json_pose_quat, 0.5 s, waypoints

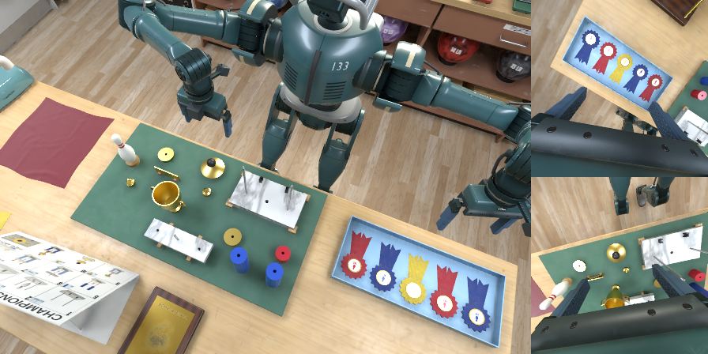R 359 -211 263, 0 0 -100, 0 100 0, 110. L 382 462 295, 20 7 -98, 34 -94 1, 110. Base. Camera 771 136 984, -41 -18 -90, -41 91 1
{"right": {"position": [0.359, -0.211, 0.263], "rotation": [0.000, 0.000, 1.000, 0.000], "gripper": 0.110}, "left": {"position": [0.382, 0.462, 0.295], "rotation": [0.015, -0.979, -0.172, -0.105], "gripper": 0.110}, "base": [0.000, 0.000, 0.000]}

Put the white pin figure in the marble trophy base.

{"right": {"position": [0.380, -0.268, 0.252], "rotation": [0.000, 0.085, 0.996, 0.000], "gripper": 0.060}}
